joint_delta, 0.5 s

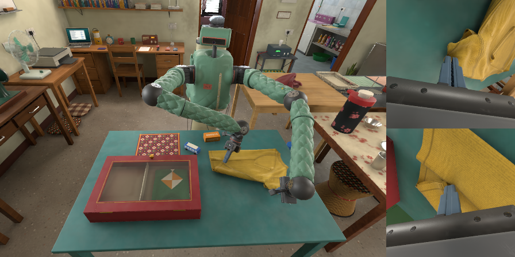R joints 104 19 -110 107 -107 92 43, 757 5 18, 37 -37 -85, -60 61 -52, 0. L joints 101 18 -123 48 126 -103 -75, 963 230 23, -48 7 -88, -87 13 48, 2. Torso joints 479. Base. Camera 1438 -239 813, -77 6 -63, 5 100 3

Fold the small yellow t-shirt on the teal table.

R498515519497528488480516 L500500500501500500501501 B500500500
